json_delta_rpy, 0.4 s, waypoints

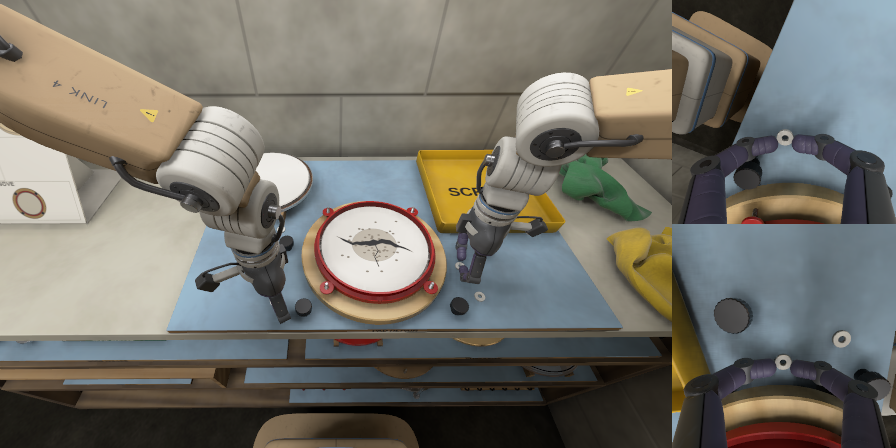R 407 -239 19, 0 0 -100, -99 16 0, 13, tips 0 -16 130, 0 14 131. L 335 106 21, 0 0 -100, 87 49 0, 13, tips 0 16 130, 0 -13 131. Base. Head 0 49. Camera 109 -1 484, 66 0 -75, 0 -100 0

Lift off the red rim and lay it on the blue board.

{"right": {"position": {"x": 1.7, "y": 5.2, "z": 54.1}, "rotation": {"roll": 0.1, "pitch": 0.0, "yaw": -9.1}, "grip": 0.18, "thumb": {"thumb_x": 0.0, "thumb_y": -4.7, "thumb_z": 0.0}, "index": {"index_x": 0.0, "index_y": 5.2, "index_z": 0.0}}, "left": {"position": {"x": 12.7, "y": -10.7, "z": 56.7}, "rotation": {"roll": 0.0, "pitch": -0.1, "yaw": 11.9}, "grip": 0.17, "thumb": {"thumb_x": 0.0, "thumb_y": 3.6, "thumb_z": 0.0}, "index": {"index_x": 0.0, "index_y": -5.2, "index_z": 0.0}}, "base": {"forward": 0.0, "left": 0.2, "turn_left": 0.0}, "head": {"pan": 0.1, "tilt": 0.0}}
